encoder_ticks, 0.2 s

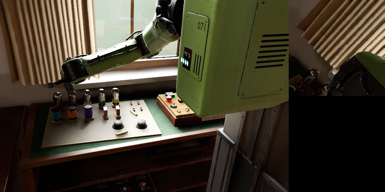R joints -20 63 112 -101 97, 334 -573 162, -7 -41 -91, 17 -90 40, 19, tips 15 30 124, 24 64 125, 6 64 125, -10 43 56. Torso joints 749. Base. Camera 350 377 569, -30 -85 -43, -95 32 3
1824,2766,3328,902,3155,19,15,30,124,24,64,125,6,64,125,-10,43,56,749,0,0,2048

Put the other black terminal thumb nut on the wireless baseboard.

1821,2761,3320,915,3157,4,16,43,120,22,57,123,6,58,123,-10,43,55,777,0,0,2048
